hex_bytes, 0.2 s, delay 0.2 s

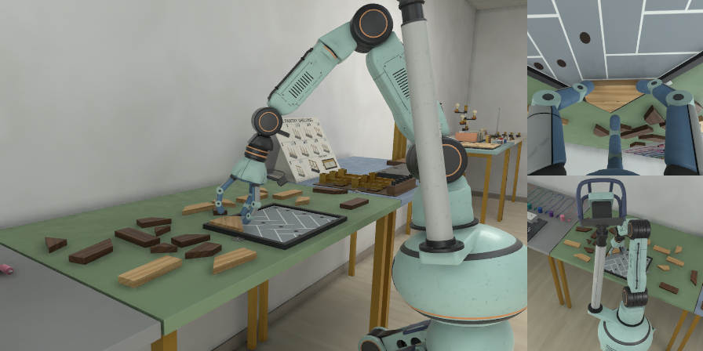R -64 286 1074, -29 96 -4, -37 -15 -92, 69, tips 0 -43 146, 37 21 146, -37 21 147. Base. Camera 1130, 0 17 99, 100 -2 0

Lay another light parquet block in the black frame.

5D26E98468BE8ADA9583B800800800800800800800800800800800800
